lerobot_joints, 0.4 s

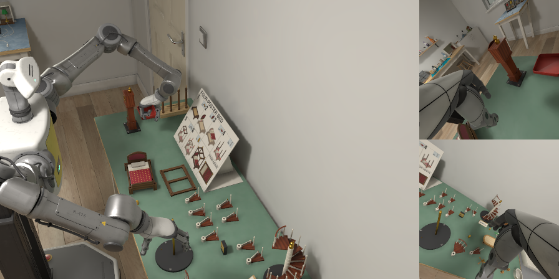R joints 14 141 -47 123 -35 13 159, 438 -475 310, 0 0 -100, 100 0 0, 104, tips 9 -10 133, 25 112 135, 7 113 135, -11 113 131. L joints 97 65 -120 85 -64 94 2, 517 374 167, -1 -2 -100, 91 -41 0, 24, tips 14 -23 134, 17 -78 136, 7 -47 80, -11 -43 71. Torso joints 694. Base. Camera 346 -1270 1376, 21 75 -63, 97 -25 3
{"right_j1.pos": 14.2, "right_j2.pos": 140.5, "right_j3.pos": -47.0, "right_j4.pos": 123.0, "right_j5.pos": -34.6, "right_j6.pos": 12.8, "right_j7.pos": 159.3, "right_grip.pos": 100, "right_thumb_x.pos": 8.8, "right_thumb_y.pos": -10.0, "right_thumb_z.pos": 133.1, "right_index_x.pos": 24.9, "right_index_y.pos": 112.2, "right_index_z.pos": 134.9, "right_middle_x.pos": 6.5, "right_middle_y.pos": 112.7, "right_middle_z.pos": 135.3, "right_ring_x.pos": -11.4, "right_ring_y.pos": 113.1, "right_ring_z.pos": 131.3, "left_j1.pos": 96.7, "left_j2.pos": 65.0, "left_j3.pos": -119.6, "left_j4.pos": 85.4, "left_j5.pos": -63.6, "left_j6.pos": 93.7, "left_j7.pos": 1.9, "left_grip.pos": 23, "left_thumb_x.pos": 14.0, "left_thumb_y.pos": -22.6, "left_thumb_z.pos": 134.2, "left_index_x.pos": 16.6, "left_index_y.pos": -78.0, "left_index_z.pos": 135.7, "left_middle_x.pos": 6.6, "left_middle_y.pos": -46.7, "left_middle_z.pos": 80.1, "left_ring_x.pos": -10.5, "left_ring_y.pos": -43.4, "left_ring_z.pos": 71.3, "t1.pos": 693.7, "forward.pos": 0.0, "left.pos": 0.0, "turn_left.pos": 0.0}

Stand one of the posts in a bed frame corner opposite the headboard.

{"right_j1.pos": 14.1, "right_j2.pos": 140.5, "right_j3.pos": -47.0, "right_j4.pos": 123.0, "right_j5.pos": -34.6, "right_j6.pos": 12.8, "right_j7.pos": 159.3, "right_grip.pos": 100, "right_thumb_x.pos": 8.8, "right_thumb_y.pos": -9.9, "right_thumb_z.pos": 133.1, "right_index_x.pos": 24.9, "right_index_y.pos": 112.2, "right_index_z.pos": 134.9, "right_middle_x.pos": 6.5, "right_middle_y.pos": 112.7, "right_middle_z.pos": 135.4, "right_ring_x.pos": -11.4, "right_ring_y.pos": 113.1, "right_ring_z.pos": 131.4, "left_j1.pos": 98.0, "left_j2.pos": 67.3, "left_j3.pos": -122.0, "left_j4.pos": 74.7, "left_j5.pos": -73.3, "left_j6.pos": 95.9, "left_j7.pos": -21.5, "left_grip.pos": 2, "left_thumb_x.pos": 15.6, "left_thumb_y.pos": -41.4, "left_thumb_z.pos": 130.2, "left_index_x.pos": 18.4, "left_index_y.pos": -55.0, "left_index_z.pos": 130.7, "left_middle_x.pos": 6.6, "left_middle_y.pos": -46.6, "left_middle_z.pos": 78.1, "left_ring_x.pos": -10.5, "left_ring_y.pos": -43.4, "left_ring_z.pos": 69.3, "t1.pos": 693.8, "forward.pos": -0.1, "left.pos": 0.1, "turn_left.pos": 0.0}
